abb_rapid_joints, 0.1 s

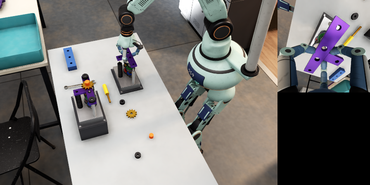R joints 22 17 113 4 42 -14, 397 -165 162, 1 0 -100, 98 -19 1, 38, tips 0 -31 132, 22 13 132, -21 13 131. Torso joints 275. Base. Camera 899 843 1147, -33 -58 -75, -87 49 1
MoveAbsJ [22.1,17.5,113.0,4.4,41.9,-14.3], vmax, fine, tool0;
g_MoveTo 38.0;
Set_thumb [0.0,-30.8,132.0];
Set_index [21.7,12.9,131.5];
Set_middle [-21.4,13.0,131.4];
Set_torso [274.9];
Set_base [0.0,0.0,0.0];

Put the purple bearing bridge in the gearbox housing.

MoveAbsJ [22.0,18.3,113.3,4.5,40.7,-14.4], vmax, fine, tool0;
g_MoveTo 23.2;
Set_thumb [0.0,-24.1,129.8];
Set_index [21.3,7.2,130.1];
Set_middle [-21.1,8.4,130.0];
Set_base [-0.1,0.0,0.0];
